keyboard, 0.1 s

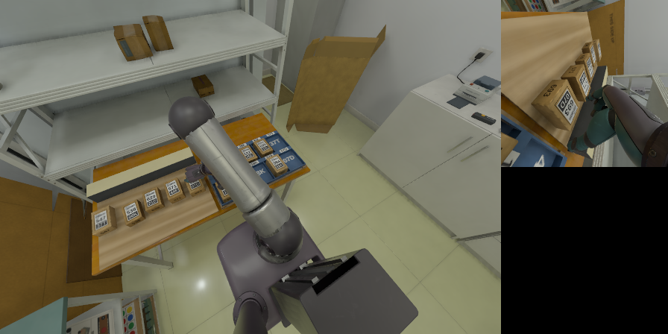R -291 759 453, -31 79 53, -87 0 -50, 63, tips 15 -6 124, 15 100 125, 6 44 74, -10 40 66, -21 39 59. Base. Camera 1618, 0 83 56, 100 0 0

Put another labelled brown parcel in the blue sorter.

> s1
